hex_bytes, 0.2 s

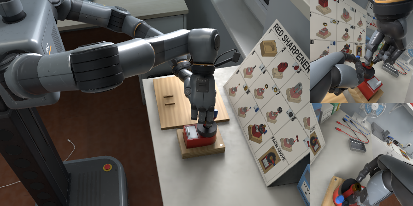R 99 693 610, -1 100 0, -16 0 -99, 10, tips 17 28 124, 25 65 125, 6 43 74, -13 40 66. L 60 721 676, -28 47 -84, -95 0 32, 0, tips 35 -77 94, 30 -110 121, 6 -40 65, -13 -37 60. Base. Camera 1690, -5 71 70, 100 7 0

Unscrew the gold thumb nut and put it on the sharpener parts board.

800800800800800800F7B7FF84B8008037CC800800800800800800800800800800800800800FFF800800800800800800800800800800800800800800800
